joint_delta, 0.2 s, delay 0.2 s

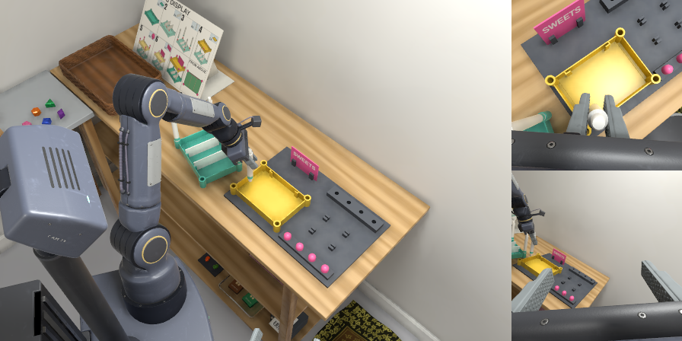R joints 6 -31 -19 139 67 65 39, 300 -157 447, 59 80 -7, 74 -52 43, 110. L joints 31 15 -17 109 28 31 97, 402 464 179, 45 -9 -89, -20 -98 0, 17. Torso joints 583. Base. Camera 174 -429 1327, 16 59 -79, 97 -26 0

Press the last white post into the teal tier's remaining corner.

L630438465550574553335483 B500500500
